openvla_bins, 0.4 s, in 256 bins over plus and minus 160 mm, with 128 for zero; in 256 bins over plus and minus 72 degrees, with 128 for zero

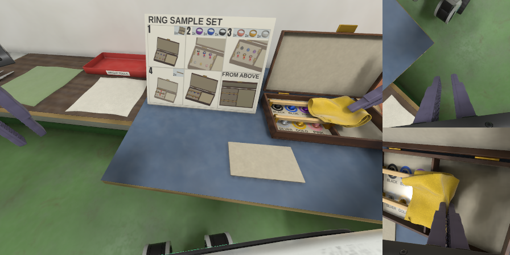R 519 -61 451, -41 56 72, 90 36 23, 3. L -311 11 271, 0 66 75, -66 57 -50, 20. Base. Head -7 49. Camera 373, 0 -66 -75

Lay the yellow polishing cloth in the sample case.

161 145 140 128 127 128 0 128 128 128 128 128 128 41 128 128 128 128 128
